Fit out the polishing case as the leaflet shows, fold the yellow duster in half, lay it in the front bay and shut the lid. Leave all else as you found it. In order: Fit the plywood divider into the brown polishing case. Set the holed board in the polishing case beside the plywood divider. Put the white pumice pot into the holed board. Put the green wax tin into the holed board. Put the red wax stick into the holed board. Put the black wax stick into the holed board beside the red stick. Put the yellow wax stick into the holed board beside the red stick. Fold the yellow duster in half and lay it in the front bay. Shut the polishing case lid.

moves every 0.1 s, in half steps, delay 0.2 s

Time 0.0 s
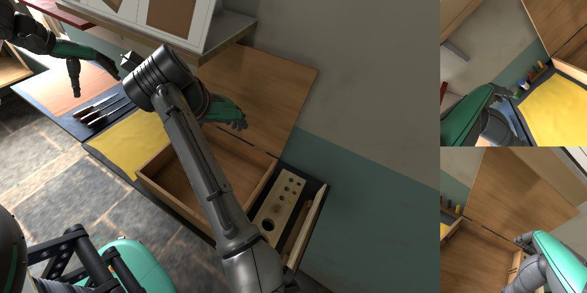C551 R500584325500600499570500572096t515488623i521606624m504606625r487607622l472604602e514556230 L418589378500600500431500428096t515512623i521394624m504394625r487393622l472396602e334594363

hold
B499496502
B498487508
B497474516
B496462522
B494453526
B494450528
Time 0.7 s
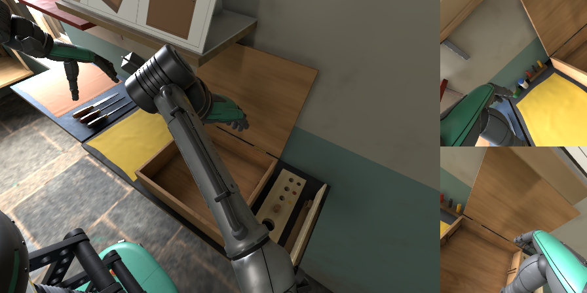C551 R503584321500600499566500575096t515488623i521606624m504606625r487607622l472604602e521556228 L419589371500600499434500425096t515512623i521394624m504394625r487393622l472396602e336594354

B494451528
B495458525
B496467520
B498480513
hold
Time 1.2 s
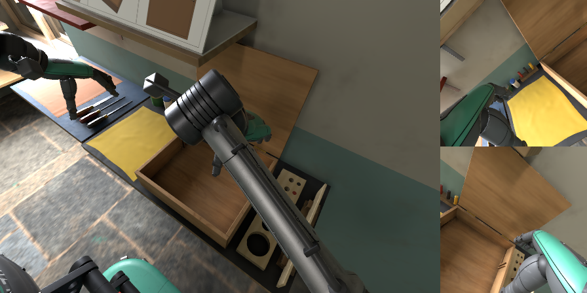C551 R512584313500600500559500581096t515488623i521606624m504606625r487607622l472604602e538556222 L424589355500600500441500419096t515512623i521394624m504394625r487393622l472396602e343594330

hold
hold
hold
hold
hold
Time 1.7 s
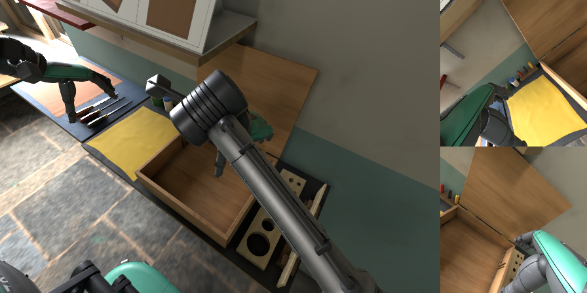C551 R512584314500600499559500581096t515488623i521606624m504606625r487607622l472604602e539556222 L423589355500600500441500419096t515512623i521394624m504394625r487393622l472396602e343594329

hold
L498500501
hold
hold
hold
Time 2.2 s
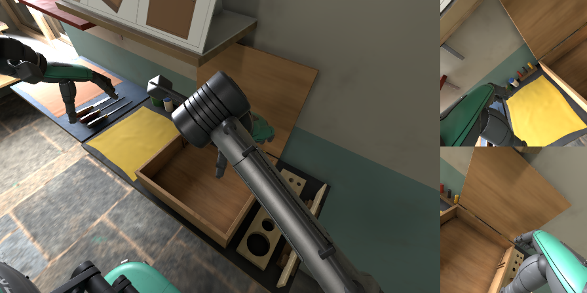C551 R512584314500600499559500581096t515488623i521606624m504606625r487607622l472604602e539556222 L424589355500600500441500419096t515512623i521394624m504394625r487393622l472396602e343594328

E505493
E514481
E520472
E517477
hold
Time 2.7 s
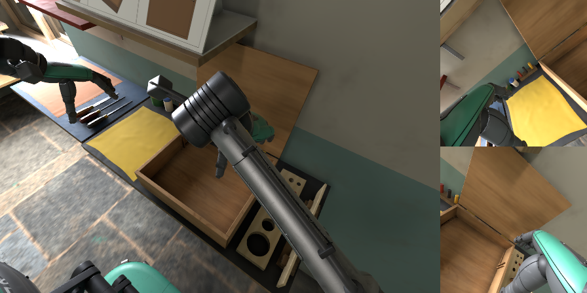C551 R512584314500600499559500581096t515488623i521606624m504606625r487607622l472604602e539557222 L424589355500600500441500419096t515512623i521394624m504394625r487393622l472396602e343594328

hold
hold
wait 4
Li499500500m500507500r500502500
Li497500500m500533494r500520501l501508504
Li495500500m501556473r501552487l503537506
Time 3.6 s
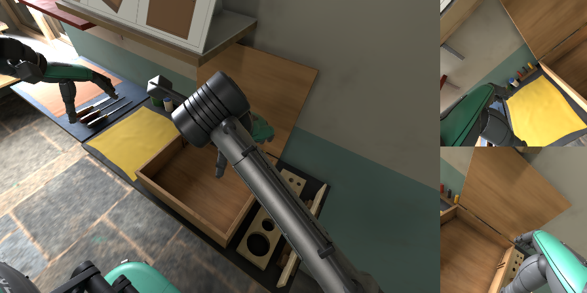C551 R512584314500600499559500581096t515488623i521606624m504606625r487607622l472604602e539556222 L424589355500600500441500419096t515512623i521394624m504398625r487395622l472396602e343594328

Li495500500m502552457r502563458l507561486
Lm502529460r502543447l507555457
Lr502515460l504528453
Lm501502491r501502485l501504471
Lm500500494r500500498l500499493
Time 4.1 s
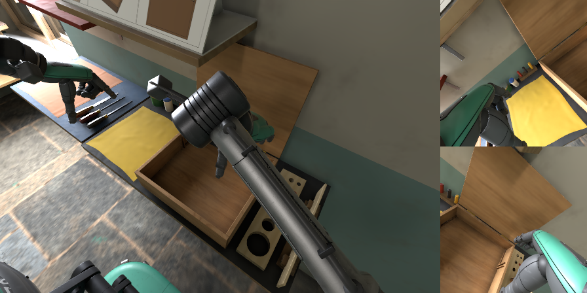C551 R512584314500600499559500581096t515488623i521606624m504606625r487607622l472604602e539556222 L424589355500600500441500419072t515512623i515395624m506456579r490460570l479462565e343594328

Lm500500496r500500498l501500498
Lr500499497l500500498
Lr500500498l500500498
Ri501500500m501500500r500484501l500495502 Lr500500498
Ri502500500r500456492l502471507
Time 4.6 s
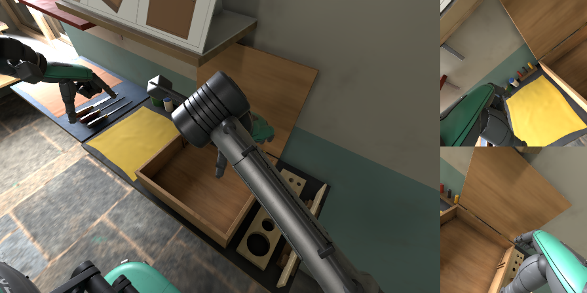C551 R512584314500600499559500581096t515488623i521606624m504606625r487607622l472604602e539556222 L424589355500600500441500419072t515512623i515395624m506456575r490460567l479461560e343594328

Rm502500500r502438465l506442491
Ri502500500r503451448l507441464
Rr503477457l505466455
Rr501496479l501493467
Rl500501486
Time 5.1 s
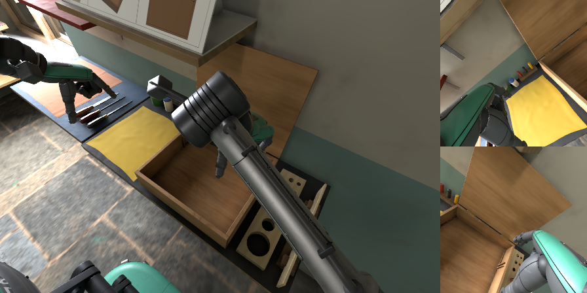C551 R512584314500600499559500581096t515488623i524605624m506606625r490539572l479538569e539556222 L424589355500600500441500419072t515512623i515395624m506456575r490460566l479461560e343594328

Rr500501495l501500495
Rl500499497
Rr500500498
Rr500500499l500500499
Rt500502501i500496501m500498500 L500500500t500498501i500506502
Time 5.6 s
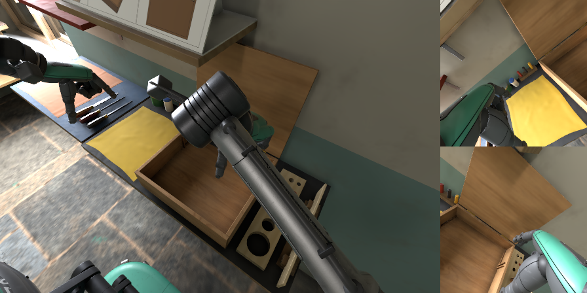C551 R512584314500600499559500581096t515488623i524605624m506606625r490540566l478539560e539556222 L424589355500600500441500419072t515512623i515395624m506456575r490460566l479461560e343594328

R506504495500494500500t500507501i500490501m500493500 L506506511500494497500t500493502i500513502e493492500
R514508489500486503500t500511501i500486501m500488500 L515514526501488494500t500488501i500516501e488484501
R527516483501476504500t500512501i500488500m500488500 L525524547500482490500t500487501i500512500e500492503
R536520478502470506500t500512500i500489500m500488500 L533530561498474487500t500490500i500509500e516510505
R541526475502466506500t500512500i500489500m500488500 L538536569498470484500i500511500
R541524475502462506500t500512500i500489500m500488500 L540538575501468484500i500512500
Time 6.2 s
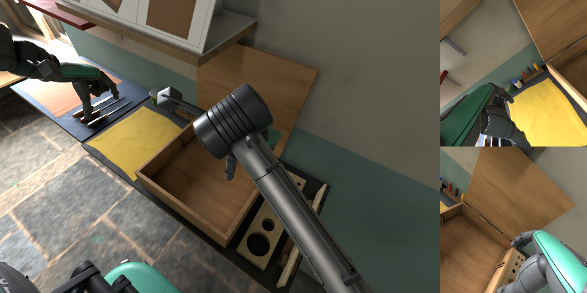C551 R517587311498600499546502589074t515502625i524589626m506592625r490540566l479539559e541559213 L428594364506600499452502412049t515498626i515413626m506456575r490460566l479461560e343593329

R539526476502462506500t500513500i500489500m500488500 L540540575501468484500t500499498i500505500
R539526476502462506500t500511500i500488500m500488500 L539540573501468484500t500493499i500504500
R541526477501464504500t500510500i500494500m500489500 L539540573500468483500t500490500
R541526477501464504500t500508500i500495500m500495500 L539540576500468483500t500489500
R541528477500462507500t500503500m500496500 L539540576501466484500t500494500i500508499m500500499l500500499e562530499
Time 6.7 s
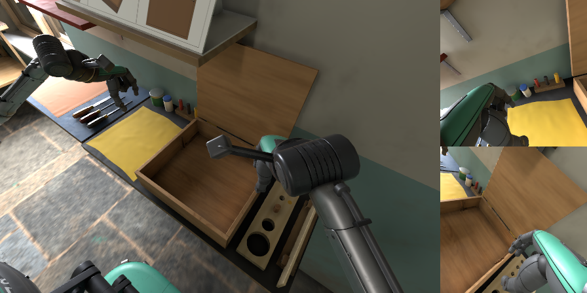C551 R528595304493600499511502599036t515520625i524571626m506572625r490540566l479539559e540564199 L440605384521598502482506402034t515489624i515424626m506456574r490460566l479461560e354599331

R541530477500462507500t500499500m500499500 L540540575501466484500t500501500i500501500m500500499
R542530479502462506500t500503499i500497499m500496499 L541540572501468484500t500497500i500499500m499500500
R542530479501462504500t500501500i500499500m500499500 L539540573501468484500m500500501
R542530479501462504500t500503500i500499500m500499500 L536538565499470486500
R540532480502462506500t500501500i500501500m500501500 L532532556500474487500
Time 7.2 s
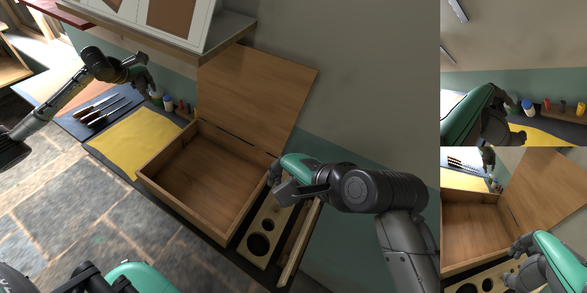C551 R538602298488599496477501597029t515524624i524568625m506569625r490540566l479539559e540566195 L450615404531595509511506401027t515483625i515425625m506456574r490460566l479461559e370605331

R538532481502462506500 L524524542500480490500
R538530481501462504500 L518516531500484493500
R537530483501462504500e503508535 L510510517
R538532484501462504500t500499500
R538532484501462504500 L500500500502500499500
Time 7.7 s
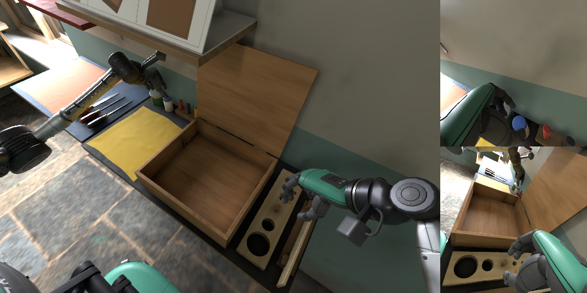C551 R548611293484598493446498584029t515525624i524569625m506569625r490540566l479539559e540570201 L456620412536593513524505403027t515482625i515425625m506456575r490460566l479461559e380605332

R537532483501464504500
R532528486502466506500
R526524488501470504500
R521520492500478503500
R517514492498484501500
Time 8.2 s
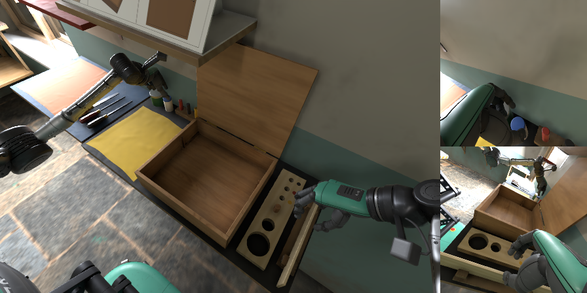C551 R557618289482598489424493565030t515524624i524569625m506569625r490540566l479539559e540573213 L456620412536592514524505403027t515482625i515425625m506456575r490460566l479461559e379605332

R509508496500490500500
hold
hold
hold
R494504499
R490508500
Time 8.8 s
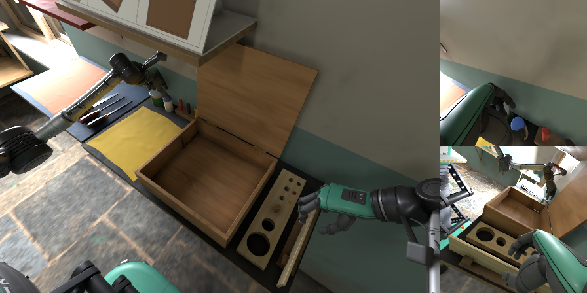C551 R558619289482598488420493560030t515524624i524569625m506569625r490540566l479539559e539574217 L456620412536592514524505403027t515482625i515425625m506456575r490460566l479461559e379605332

R490516500500502500500
R494522499
R497526500
R499524498
R500518500
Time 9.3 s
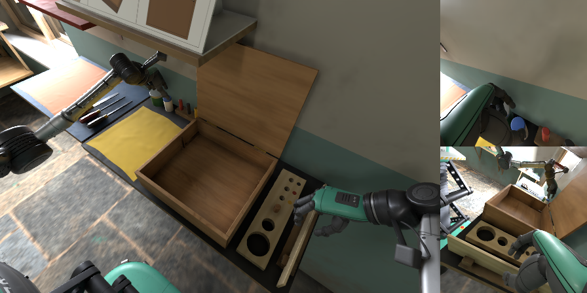C551 R557624288482598488421493561030t515524624i524569625m506569625r490540566l479539559e539575216 L456620412536592514524505403027t515482625i515425625m506456575r490460566l479461559e379605332

R500512500
R498506501
hold
hold
hold
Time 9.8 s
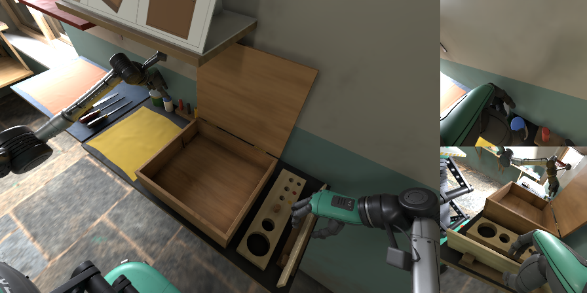C551 R557627289482598488421493561030t515524624i524569625m506569625r490540566l479539559e539577216 L456620412536592514524505403027t515482625i515425625m506456575r490460566l479461559e379605332

Rt500504500i500496500m500496500
hold
Rt500504500i500496500m500496500
Rt500504500i500496500m500496500
Ri500496500m500496500
Rt500504500i500496500m500496500
Rt500503500i500495500m500496500
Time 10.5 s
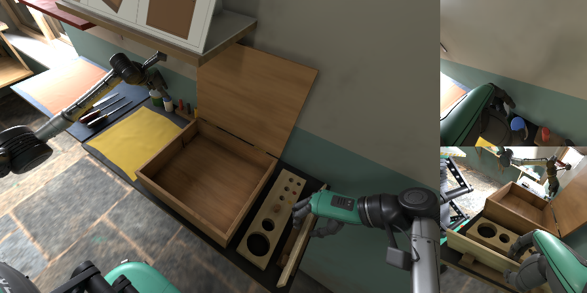C551 R557627289482598488421493561019t515529624i524564625m506564625r490540566l479539559e539577216 L456620412536592514524505403027t515482625i515425625m506456575r490460566l479461559e379605332

Rt499504500i500495500m500496500
Rt499504500i500495500m500496500
Rt500504500i500495500m500496500
Rt500504500i500495500m500496500
Rt500504500i500495500m500496500
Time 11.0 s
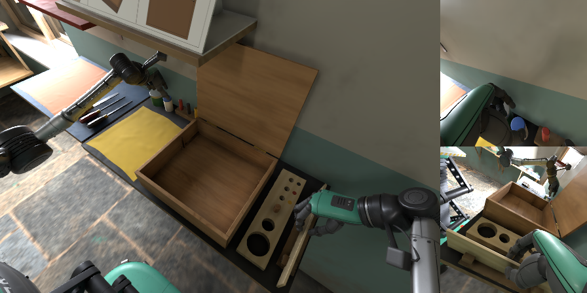C551 R557627289482598488421493561006t515535624i524556625m506557625r490540566l479539559e539577216 L456620412536592514524505403027t515482625i515425625m506456575r490460566l479461559e379605332

Rt500499500i500499500m500495500
Rt500501500i499498500m501500500
Rt501506498i499497499m500499499
Rt501512497i499495498m500498498r500500497l500500498
Rt501514495i498493497m499495497l501500497
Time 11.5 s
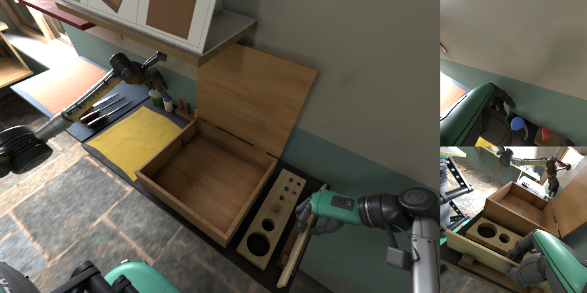C551 R557627289482598488421493561004t515535625i524554626m506554626r490540566l479539559e539577216 L456620412536592514524505403027t515482625i515425625m506456575r490460566l479461559e379605332

Rt501512496r500500497
R500492500r500500497l501501497
R500476500r500500497
R498458501500504500500r500500497l500500498
R496446501500514500500r500500497l500500498e508476477
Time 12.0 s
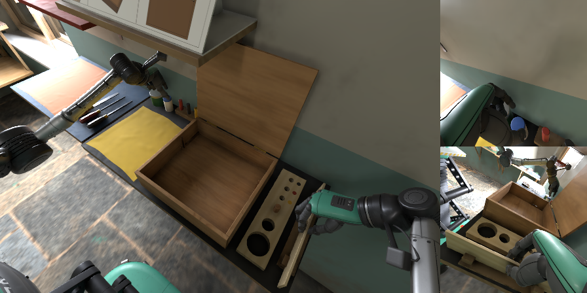C551 R557626289482598488421493561001t515537624i524553626m506554625r490540562l479540556e539576216 L456620412536592514524505403027t515482625i515425625m506456575r490460566l479461559e379605332

R489442506498524501500
R480446513498532501500r500501497l500501498
R468452524501536502500
R461460529501538502500
R455468531501538502500r499501499l500501499
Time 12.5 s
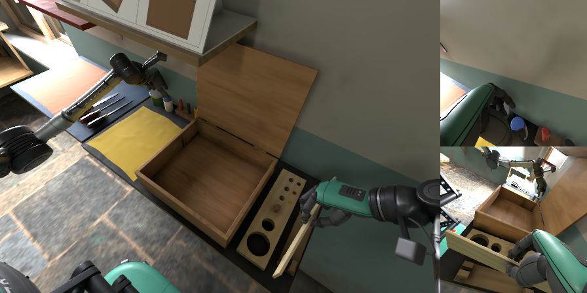C551 R553612292479597491436493577001t515537624i523553626m506554625r491541557l479540552e540571208 L456620412536592514524505403027t515482625i515425625m506456575r490460566l479461559e379605332

R451472534500538503500
R449476538500538503500
R450478540501538502500r500502499l500501499
R450482540501538502500
R448484541501538502500e501486494
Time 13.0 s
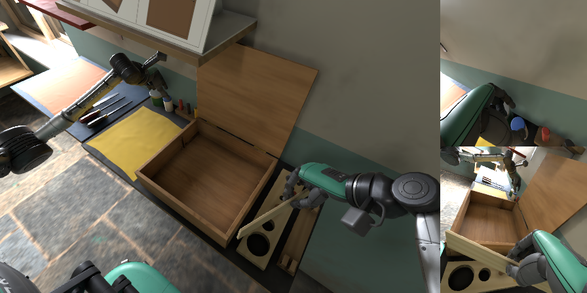C551 R540605301477597499465493594001t515537624i523553626m506554625r490542556l478542551e540570201 L456620412536592514524505403027t515482625i515425625m506456575r490460566l479461559e379605332

R448486541501538502500
R448488541501538502500
R448492544500538503500
R448496544498538501500
R449498545500538500500
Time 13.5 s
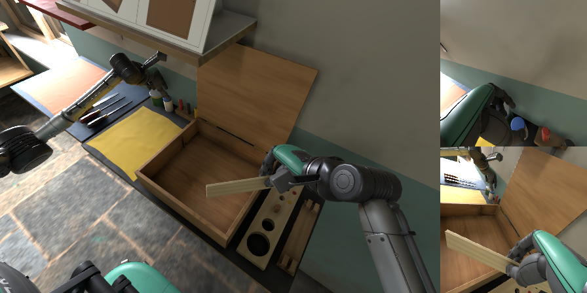C551 R528602311477597506495492600001t515537624i523553626m506554625r490543556l478542551e540567202 L456620412536592514524505403027t515482625i515425625m506456575r490460566l479461559e379605332

R447500547501540502500
R449500548501540502500
R450502547500538503500
R451506549500538503500e494498566
R453508550501538502500
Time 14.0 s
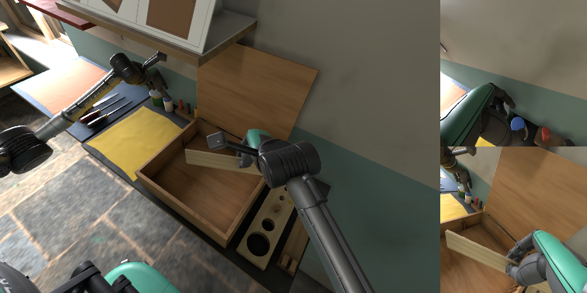C551 R515602324479597514529493595001t515537624i523553626m506554625r490543556l478542551e540567214 L456620412536592514524505403027t515482625i515425625m506456575r490460566l479461559e379605332

R457506547500534500500
R465506541500530500500
R474504532500524500500
R481504522500518500500
R488502514500510500500
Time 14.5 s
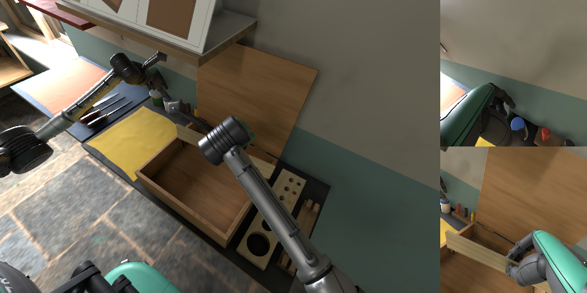C551 R505604336483597519556493583001t515537624i523553626m506554625r490543556l478542551e537568231 L456620412536592514524505403027t515482625i515425625m506456575r490460566l479461559e380605332

hold
hold
hold
hold
R500504500501502502500
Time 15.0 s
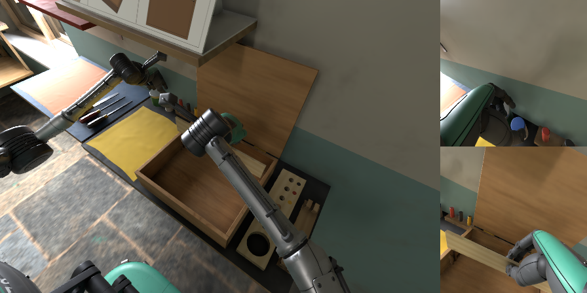C551 R503605338485597520561493579001t515537624i523553626m506554625r490543556l478542551e536568234 L456620412536592514524505403027t515482625i515425625m506456575r490460566l479461559e380605332

R498510501500504503500
R498512501
R500510503498502501500
R501512502500502500500
R502514499
R502514496
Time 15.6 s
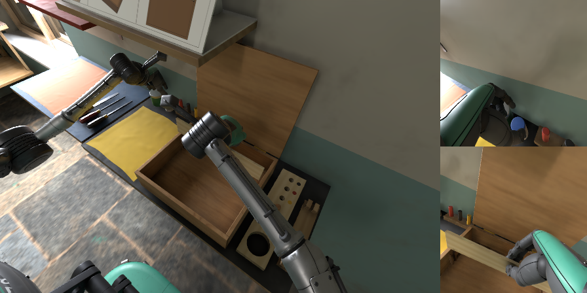C551 R503608339484597520563494578001t515537624i523553626m506554625r490543556l478542551e535570234 L456620412536592514524505403027t515482625i515425625m506456575r490460566l479461559e379605332

R504512495
R505514496
R503516498
R500520500499500498500e498500501
R498524501498500497500
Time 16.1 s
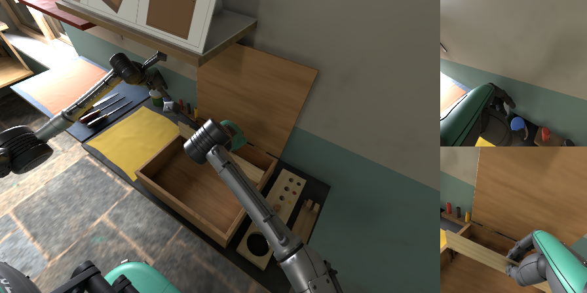C551 R503611338484597520563494578001t515537624i523553626m506554625r490543556l478542551e536571233 L456620412536592514524505403027t515482625i515425625m506456575r490460566l479461559e379605332

R498530501496500495500
R496536501496500495500
R497536502
R497536502499500498500
R497532500
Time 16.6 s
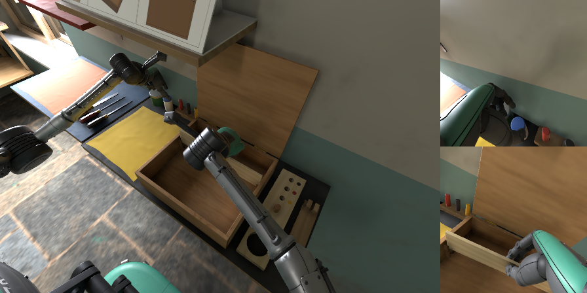C551 R503619339487597518563494578001t515537624i523553626m506554625r490543556l478542551e534574235 L456620412536592514524505403027t515482625i515425625m506456575r490460566l479461559e379605331

R499526498
R499520498
R498512501 L498500501
hold
hold
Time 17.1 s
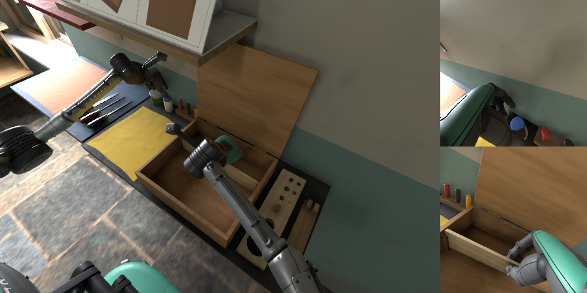C551 R503626339487598518562494578001t514537624i523553626m506554625r490543556l478542551e534577235 L456620412536592514524505403027t515482625i515425625m506456575r490460566l479461559e380605331

hold
R500500500t501508498i499495498m500497499
Rt500503499i500498499m500499499
Rt500499500i500501500m500501500
Rt500499500i500501500
Rt500498500i500502500m500502500
Rt500498500i500503500m500503500
Rt500495500i500507500m500506500r500499501l500499501
